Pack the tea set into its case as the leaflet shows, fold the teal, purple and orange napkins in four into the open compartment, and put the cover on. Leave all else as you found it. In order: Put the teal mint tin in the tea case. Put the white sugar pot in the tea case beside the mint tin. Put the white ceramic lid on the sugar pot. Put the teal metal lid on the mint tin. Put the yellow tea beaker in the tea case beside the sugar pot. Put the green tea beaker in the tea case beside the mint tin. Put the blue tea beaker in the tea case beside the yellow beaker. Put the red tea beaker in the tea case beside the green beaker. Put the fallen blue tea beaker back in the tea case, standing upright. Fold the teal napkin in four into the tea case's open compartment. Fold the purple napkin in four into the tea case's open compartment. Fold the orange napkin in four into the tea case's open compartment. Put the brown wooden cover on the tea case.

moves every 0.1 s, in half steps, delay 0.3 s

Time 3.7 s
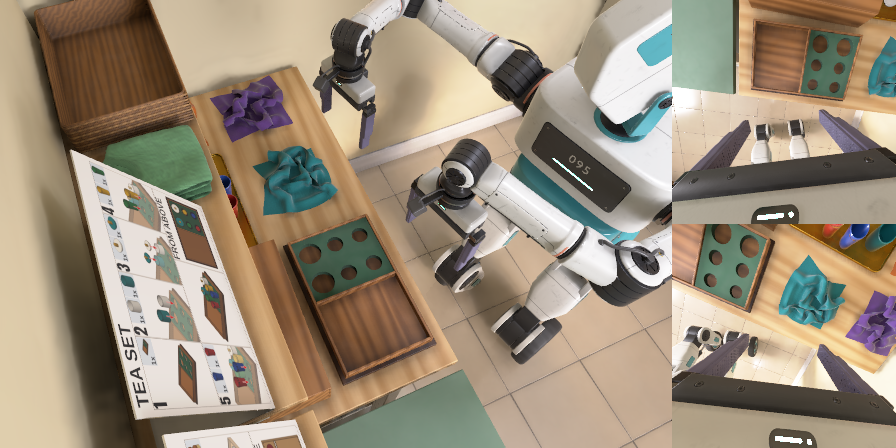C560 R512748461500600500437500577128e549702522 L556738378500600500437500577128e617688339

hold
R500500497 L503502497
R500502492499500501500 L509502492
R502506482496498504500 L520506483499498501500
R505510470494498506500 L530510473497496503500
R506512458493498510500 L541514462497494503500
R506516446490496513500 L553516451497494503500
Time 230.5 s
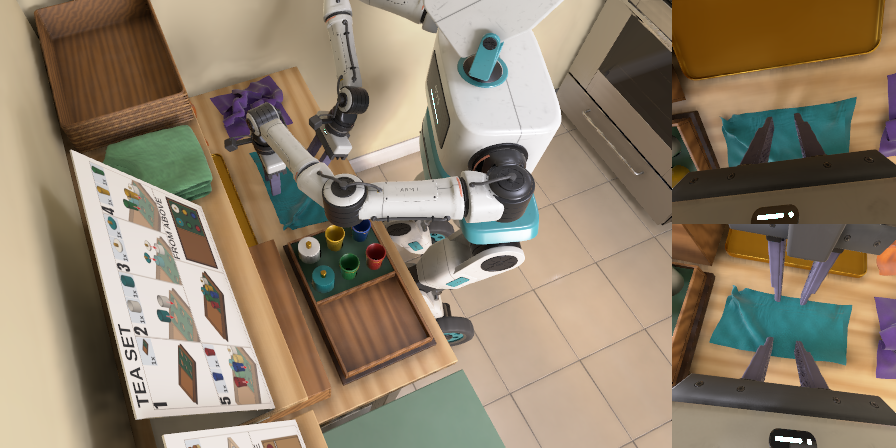C560 R487800462457589482460500592040e507707541 L465800452500600500460500592039e510722393

R499510499 L500510500
L500504500
hold
hold
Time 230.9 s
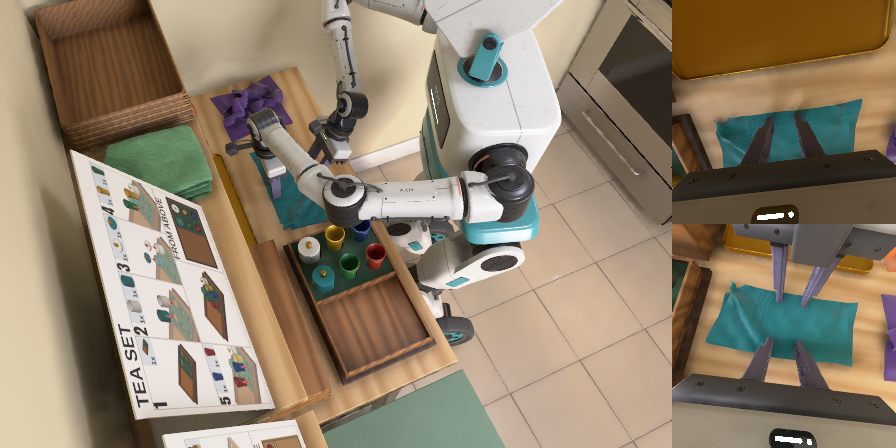C560 R487803461458589481460500591040e507710540 L465805452500600500460500592039e510724394

hold
R500500500 L500500500
R500504500 L500502500
R500506500 L500504500
R500506500
R500508500 L500502500
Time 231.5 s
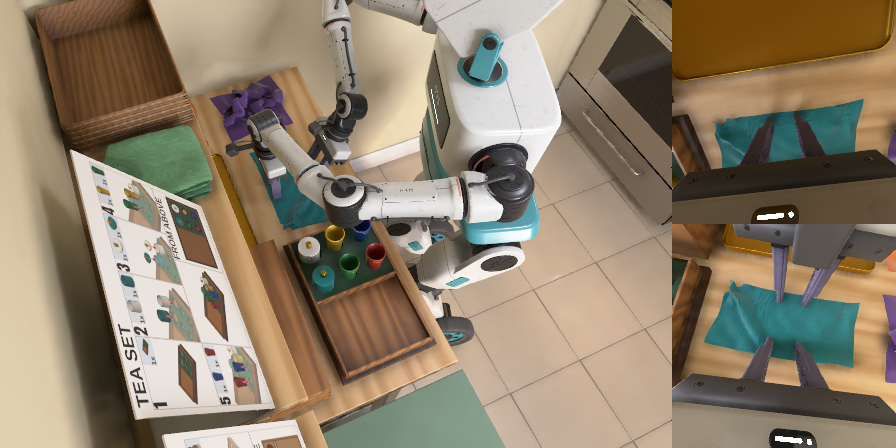C560 R487804461458589481459500591040e507710540 L465805452500600500460500592039e510725394

L500504500
R501506501500500500500
L500506500
hold
hold
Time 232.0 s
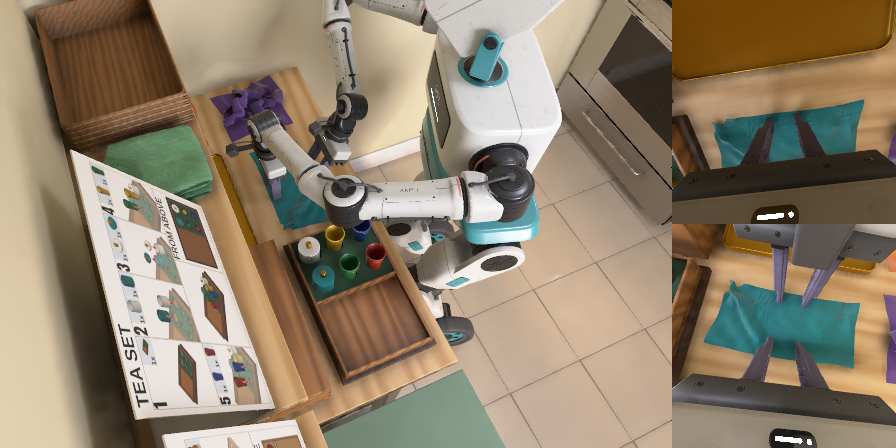C560 R487804461457588481459500591040e507711540 L465806452500600500460500592039e510725394

L500504500
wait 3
R501508501501500499496 L500504500500500500497
hold
R501506501 L500506500
hold
L500504500
R501508501
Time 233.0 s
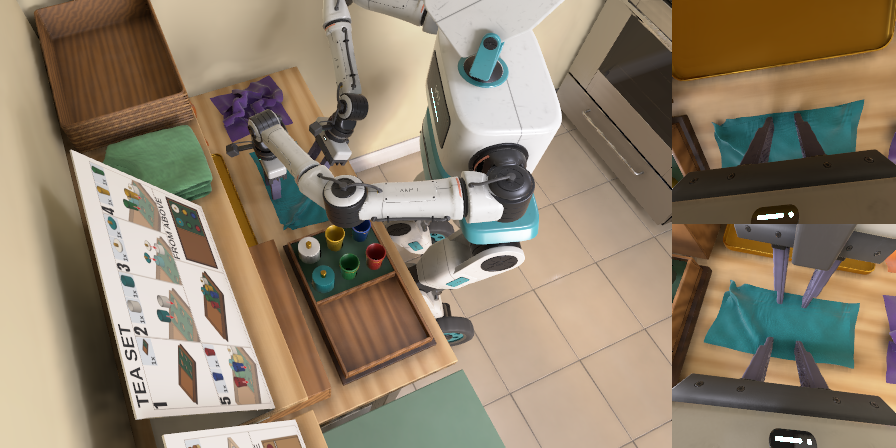C560 R487804461457588481459500591037e507711540 L465806452500600500460500592037e510725394

R501508501500502500497 L500504500501500499497
hold
R501506501501500499497 L500506500
hold
R500508503501500499497 L500504500500498500497
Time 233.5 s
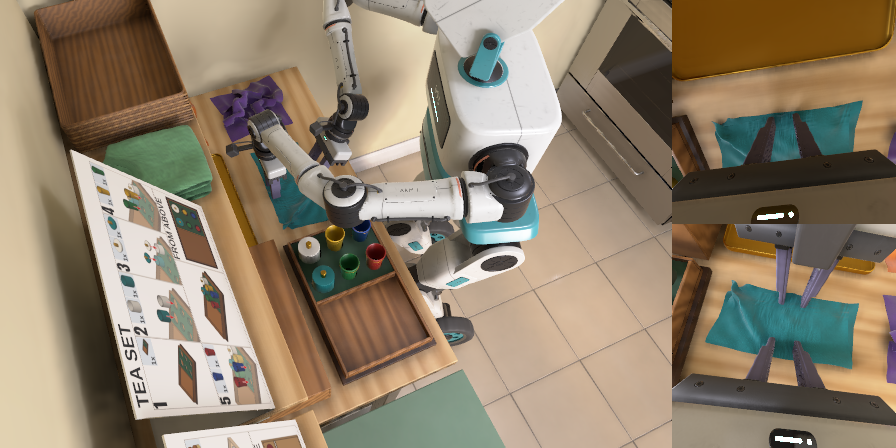C560 R487804461456588481460500591034e507711540 L465806452500600500460500592033e510725394

R500506503
L500506500500500500497
hold
R500508503501500499497 L500504500500500500497
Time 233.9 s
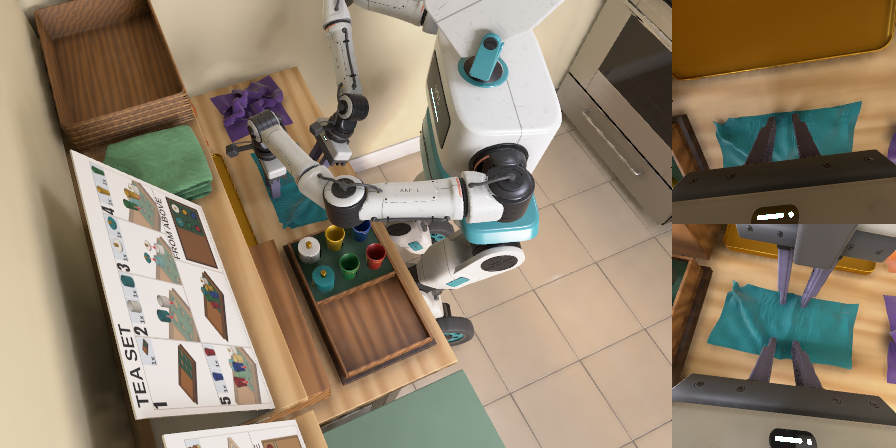C560 R487804461457588481459500591029e507711540 L465806453500600500459500591031e510725394

hold
R500506503501502499497 L500506500500500500497
hold
hold
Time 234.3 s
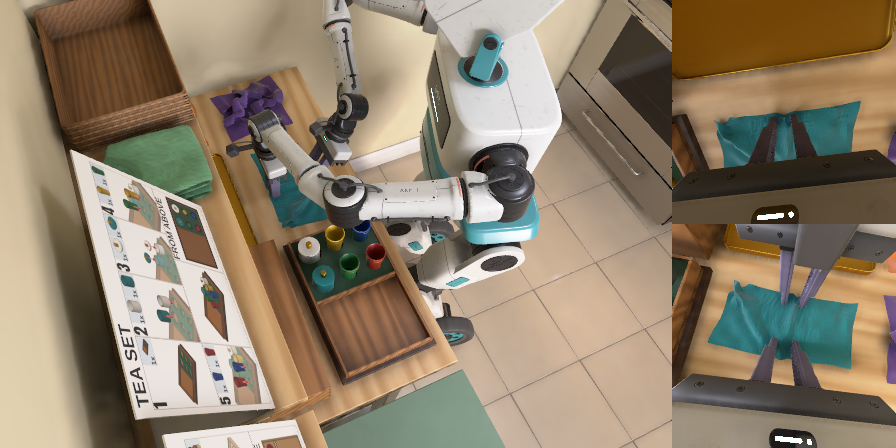C560 R487804461457588481459500591026e507711540 L465806453500600500459500591026e510725394

R500508503500500500500
R500508503500500500496 L501504499501500499497
hold
R501506501 L499506499
hold
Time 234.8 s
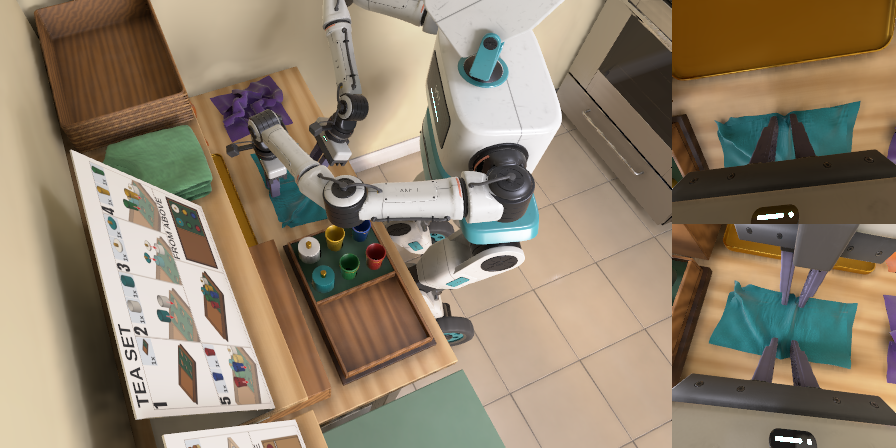C560 R487804461457588481459500591024e507711540 L465806453500600500459500591023e510725394

R500506503501500499496 L500506500499500499497
L500506500500500500497
L500506500500500500497
R501508501
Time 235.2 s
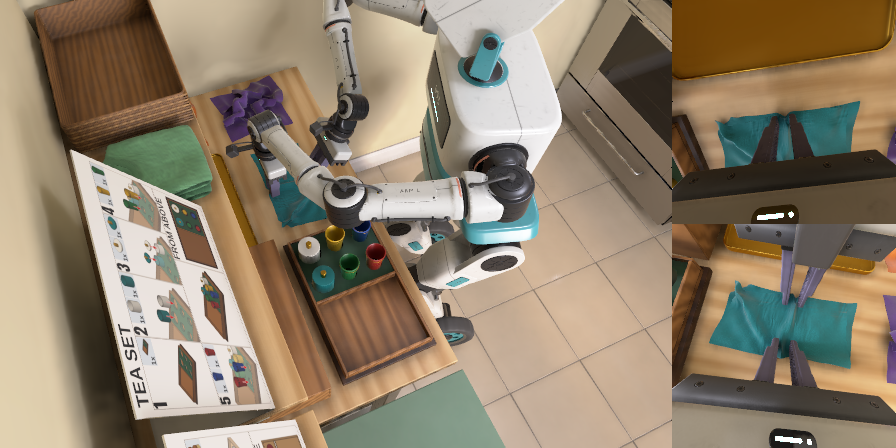C560 R487804461456588481459500591020e507711540 L465806452500600501459500591020e510725394

R501508501500500497497 L500504500500500500497
hold
R500506503
L500506500
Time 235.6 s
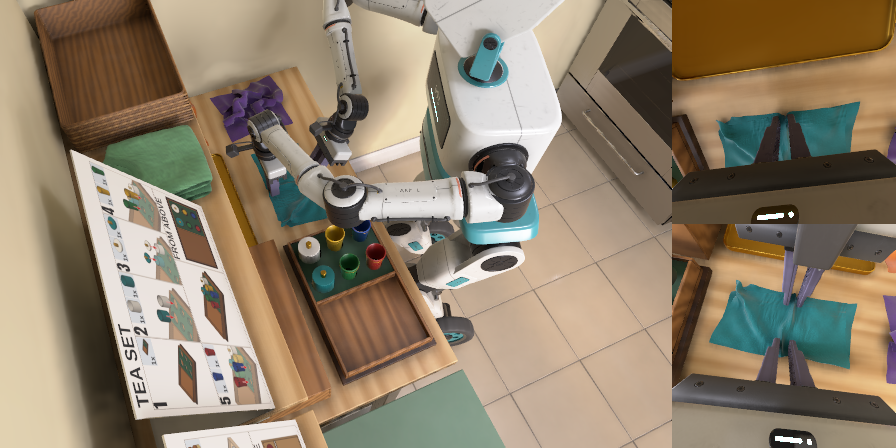C560 R487804461456588481459500591017e507711540 L465806453500600500459500591015e510725394

R501506501500502500496 L500506500500500500497
L500506500500500500507
R501506501501500499500
hold
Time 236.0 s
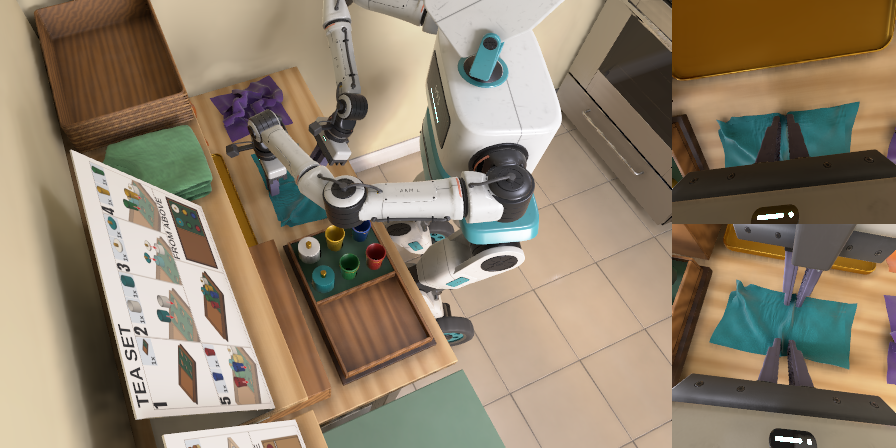C560 R487804461457588481459500591014e507711540 L465806453500600500459500591013e510725394

R501508501501500499497 L501504499499500499497
R501508501501500499506
L500506500
L500506500501500499506
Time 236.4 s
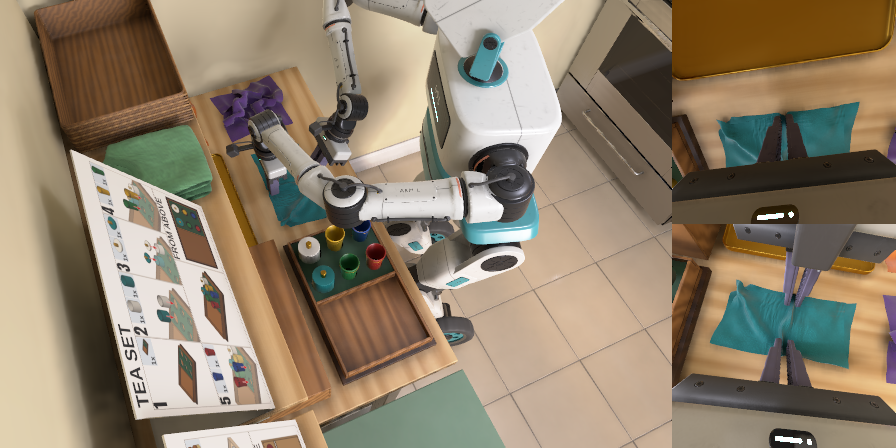C560 R487804461457588481459500591010e507711540 L465806453500600500459500591010e510725394

hold
R501506501
R501506501499500499497 L499506499500500500497
R501508501
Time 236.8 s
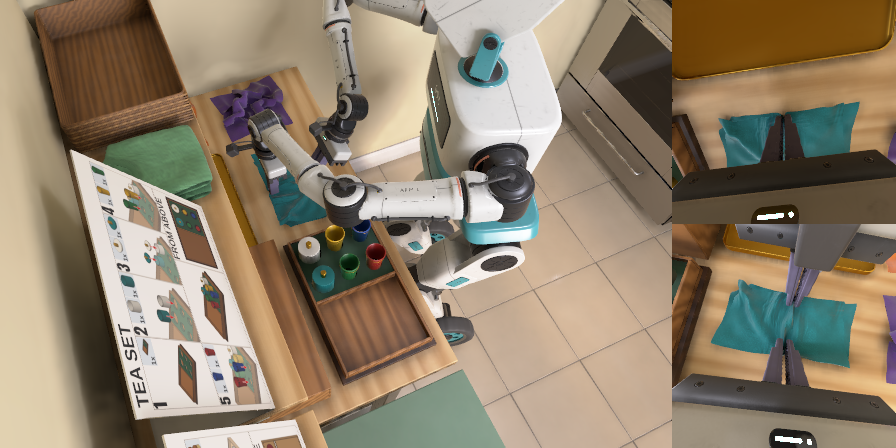C560 R487804461457588481459499591007e507711540 L465806453500600500459500591005e510725394

L500506497500500500497
R500506503501502499505 L500506497500500500505
hold
R501508501501500499500 L500508497
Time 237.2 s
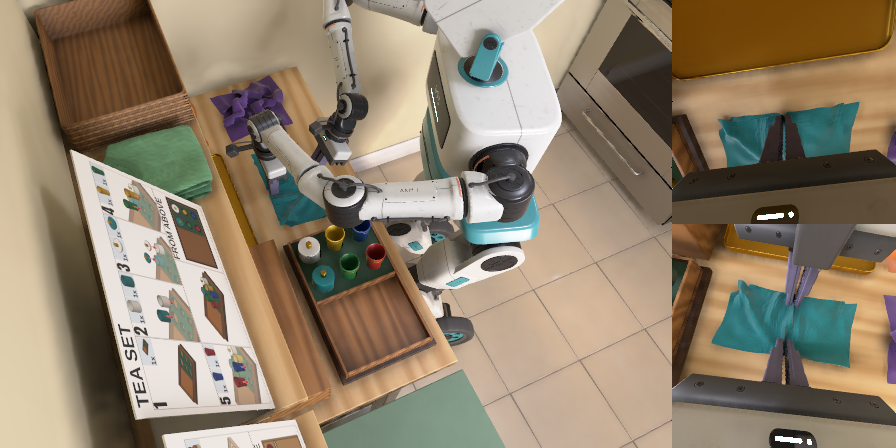C560 R487804461457588480459500591002e507712541 L465806453500600500459500591002e510725394

L500508497499500499495
R500508503501500499495
hold
L499506499500500500500
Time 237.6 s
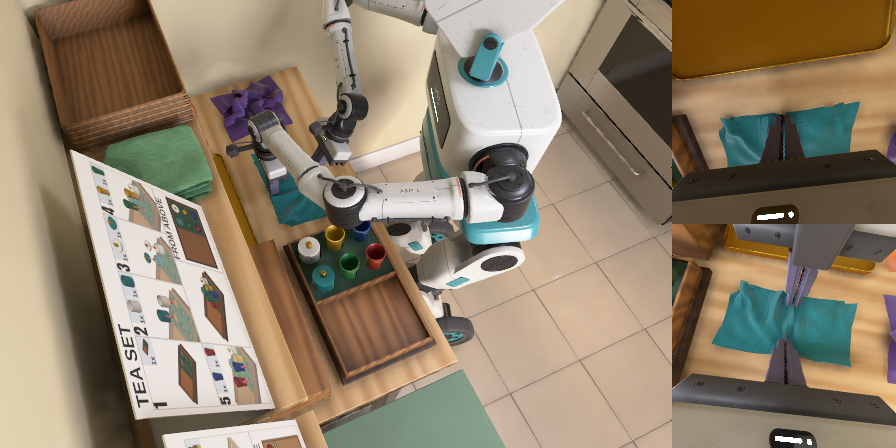C560 R487804461457588481459500591003e507712540 L465806453500600501459499591004e510725394

hold
L500508497
R503508503
hold
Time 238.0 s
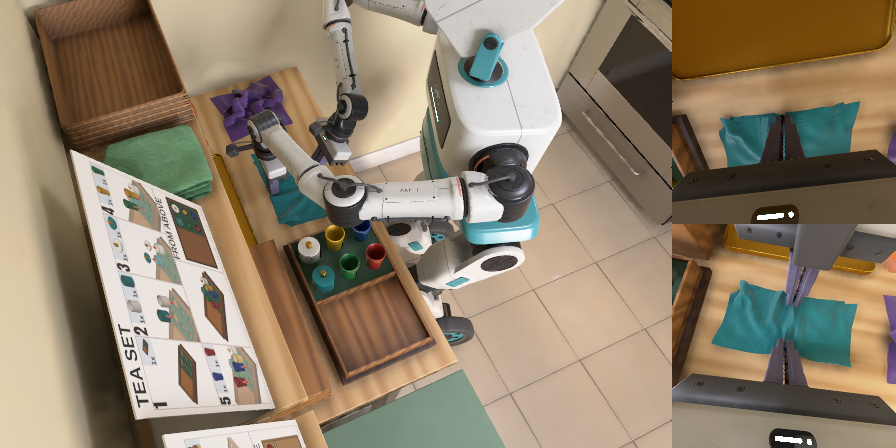C560 R487804461457588481459500591003e507712540 L465806453500600500460500591005e510725394

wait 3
L499506499
hold
hold
L500508497
hold
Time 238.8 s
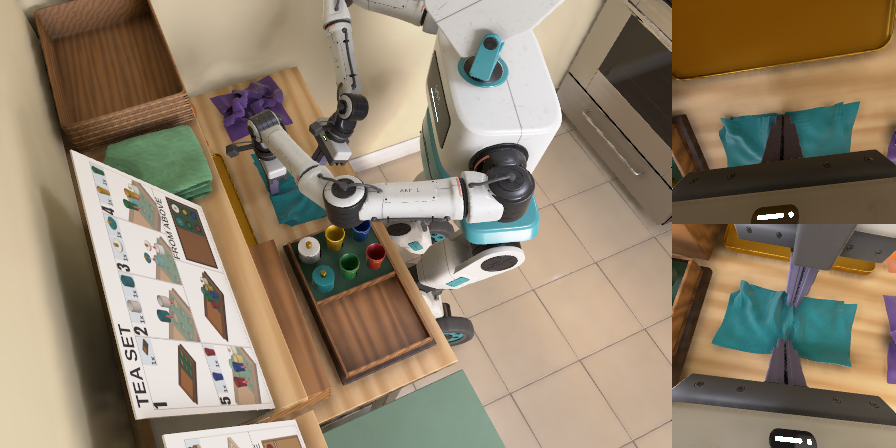C560 R487804461457588481459500591002e507712540 L465806453500600500460500591002e510725394

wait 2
R501506501 L499504499
R503502503 L499502499
R503494503 L500494497
R501486501 L500486497
R500480500 L499478499
R500476500 L497476500
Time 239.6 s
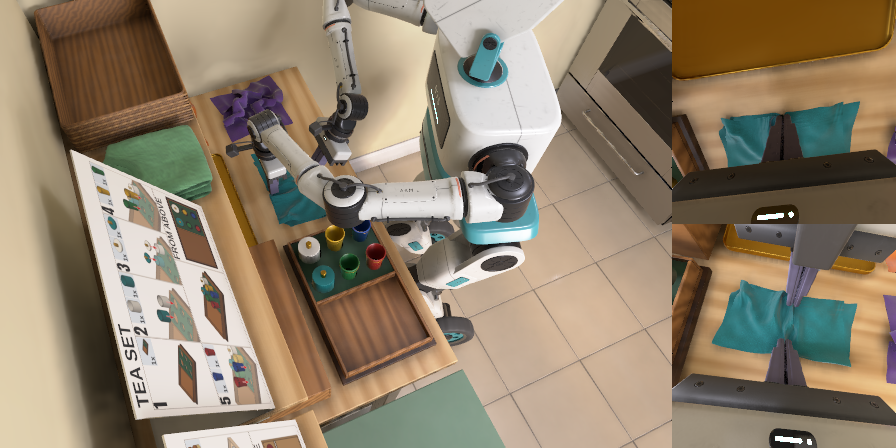C560 R487804461457588481459500591002e507711540 L465806453500600500460500591002e510725394

R501474501 L499476499
R501474501 L500476500
R503474500 L500474500
R501476499e501478499 L499474499
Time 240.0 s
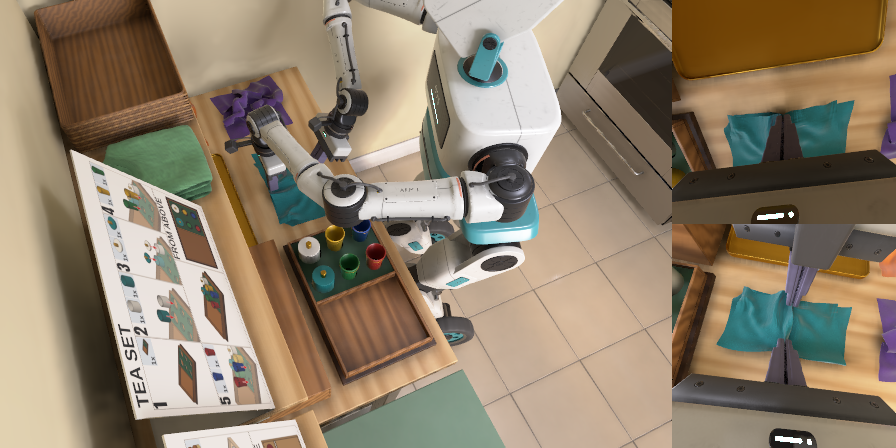C560 R487800461457588481459500591002e507709541 L465801452500600500460500591002e510723393

R500478500 L499478499
R500480500 L497482500
R501488501 L499488501
R501492501 L500492500
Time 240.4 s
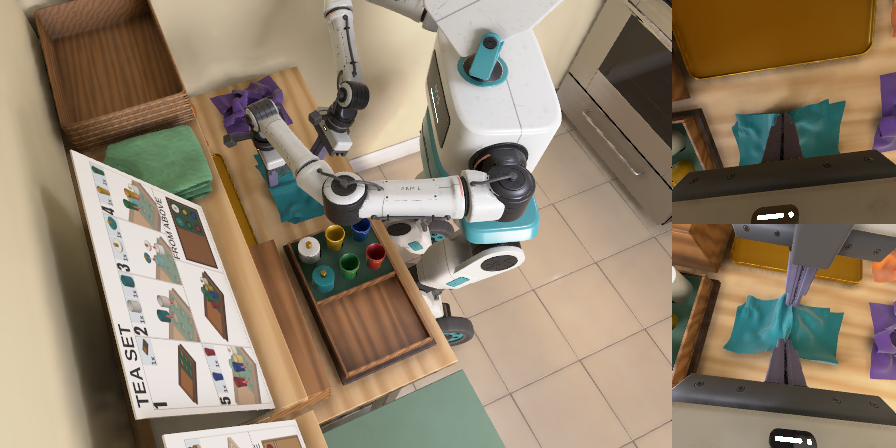C560 R487794461457588481459500591002e508705542 L465795452500600500460500591002e510720392

L499496499
R500498500
hold
hold
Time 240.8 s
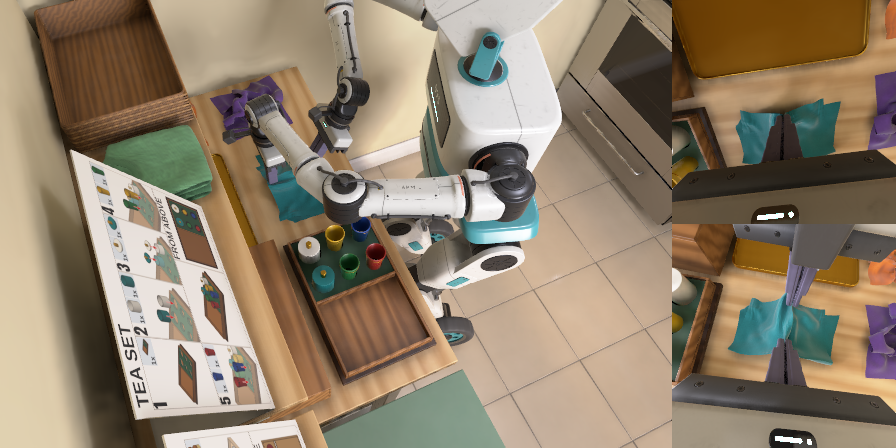C560 R487791461457588481459500591002e508703543 L465793453500600500460500591002e510718392

R503502500 L500504500
R503506500 L503506500501500499500
R504512501 L506510503501500496500
R506516503 L510514504503500494500
R508520503 L513518507501500493500
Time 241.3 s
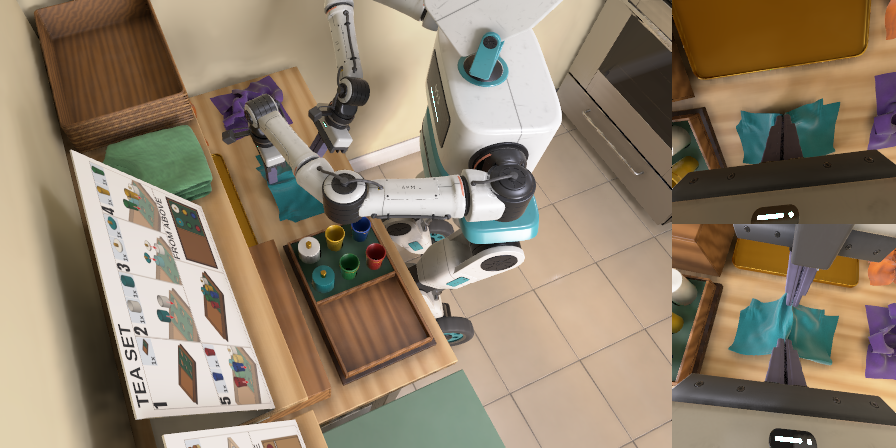C560 R487792461457588481459500591002e508703543 L465793453501600500460500591002e510718392

R508522503 L513520507503500492500
R506522503 L513520507503500492500
R506522503 L513520504504500493500
R504522501 L510522504503500494500
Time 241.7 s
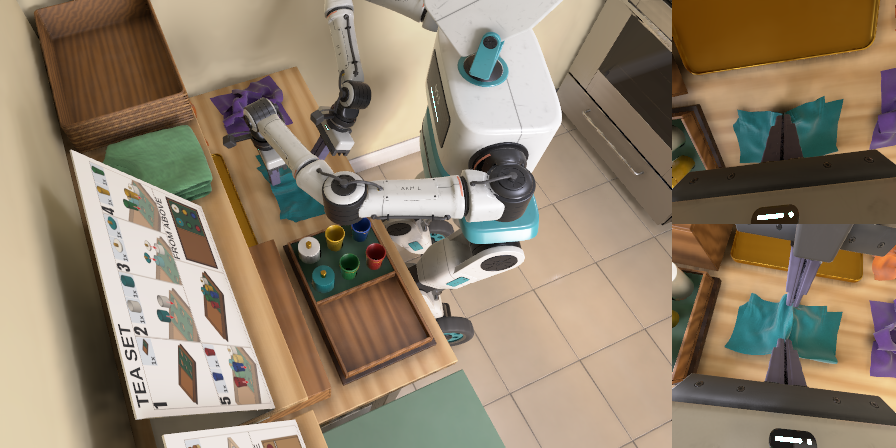C560 R489795461457588481459500591002e508705542 L467796454505600502459500591002e510720393

R504522501e497510494 L508524503501500496500
R506522503 L507522504501500496500
R504518501 L506516503
R503512503 L506512503501500499500
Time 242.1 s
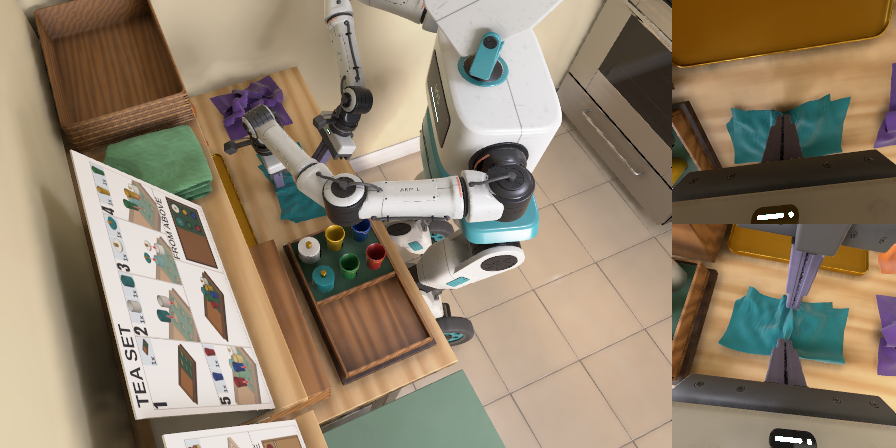C560 R490800462457588481459500591002e508709542 L470801455510599504459500591002e510723394

R501508501 L504508501
L500504500
hold
L500500500
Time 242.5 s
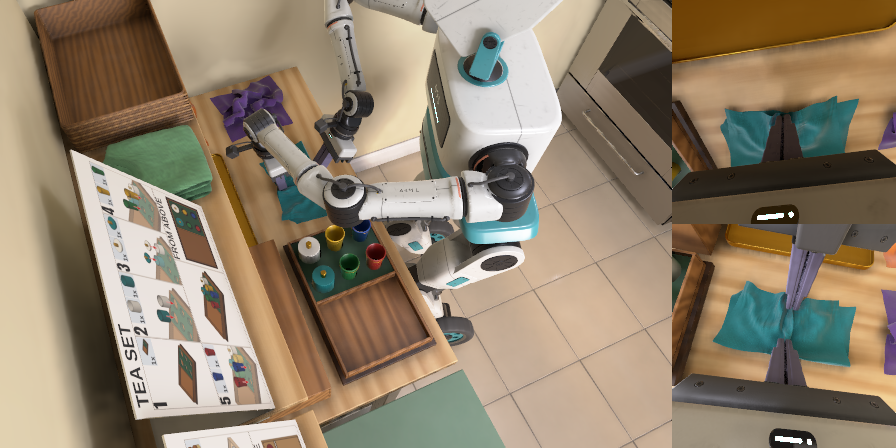C560 R491803462457588481459500591002e507711541 L471804455512599505459500591002e511726395

hold
hold
L500500500501500499500
L503500500501500496500
L508500503503500492500
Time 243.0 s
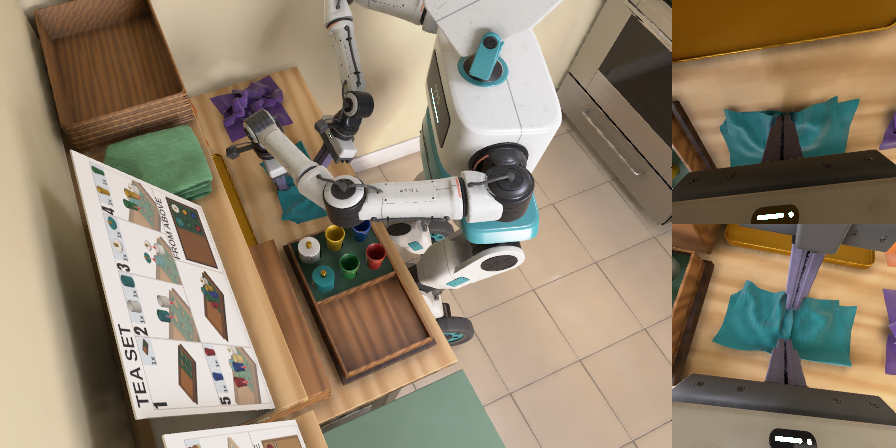C560 R491804462457588481459500591002e507711541 L471804455512599505459500591002e511726395

L513498507504500490500
L513496507506500489500
L513496507507500487500
L510496504504500490500
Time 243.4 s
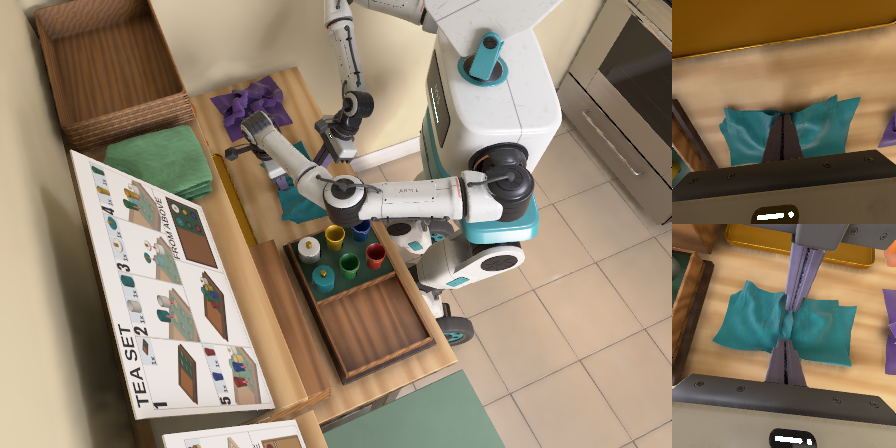C560 R491804462457588481459500591002e507711541 L472804456516598507459500591002e511726395

L507498501501502493500
hold
hold
hold
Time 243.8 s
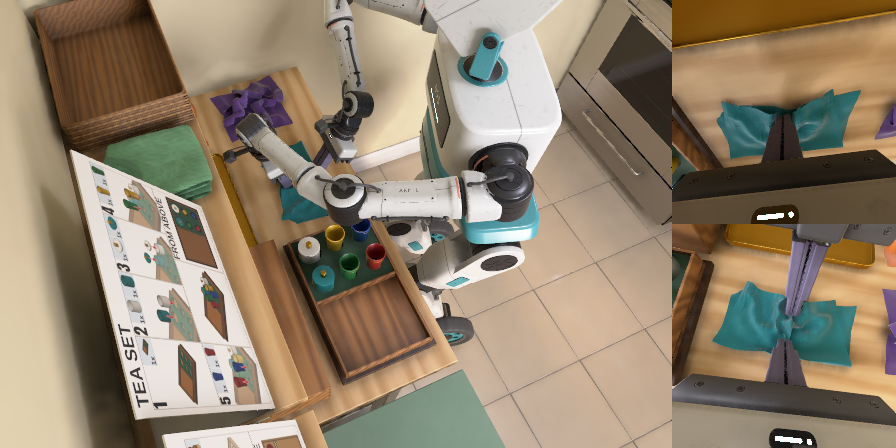C560 R491804462457588481459500591002e507711541 L474803457524597511460500591002e511727397

L500498500
L500492500
L499484499
L499478499
L500476500
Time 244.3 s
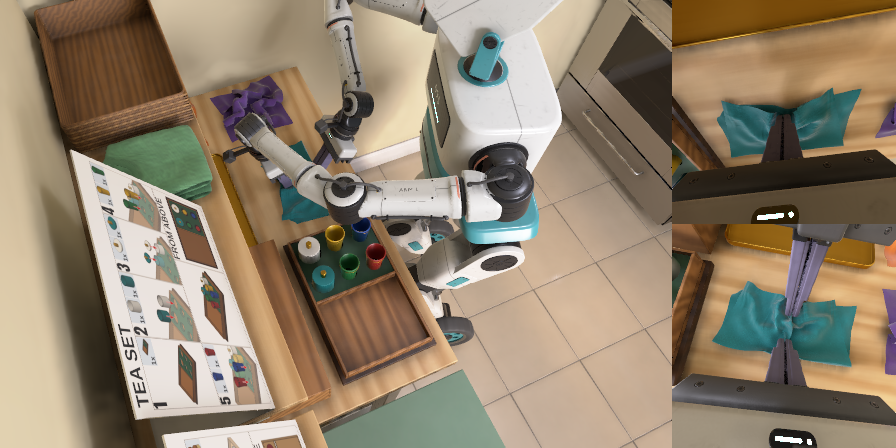C560 R491804462457588481459500591002e507711541 L475803457525596511460500592002e511728398

L500474500
L500472500
L499474499
L499474499
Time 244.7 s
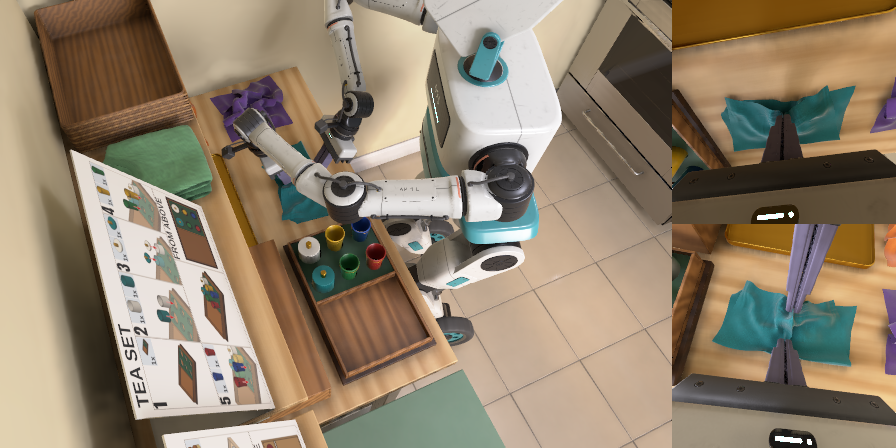C560 R491804462457588481459500591002e507711541 L475798457525596511460500592002e511725397

L500474500
L500480500
L497488500
L497492500
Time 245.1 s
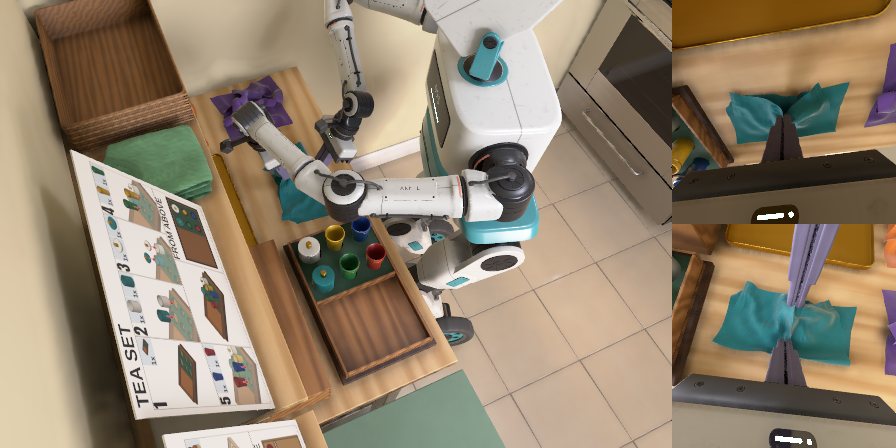C560 R490804462457588481459500591002e507711541 L474793457525596510460500592002e510723396

hold
hold
hold
R503502503
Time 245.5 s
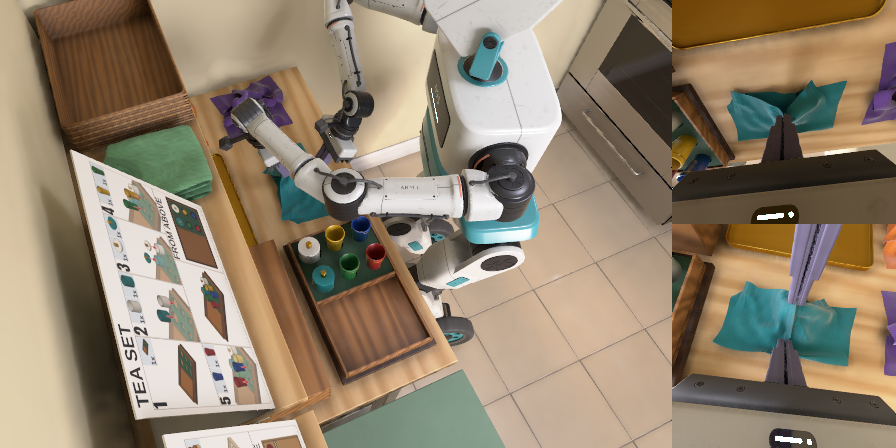C560 R490803462457588481459500591002e507711542 L474791457525596511460500592002e510721396

R503498503 L497496497
R503492500 L494496497500498503500
R503484500500502497500 L492496497499498504500
R500476500 L490494496497500506500
R497472500 L490492496497502508500
R499468499501502499500 L489492494497502508500
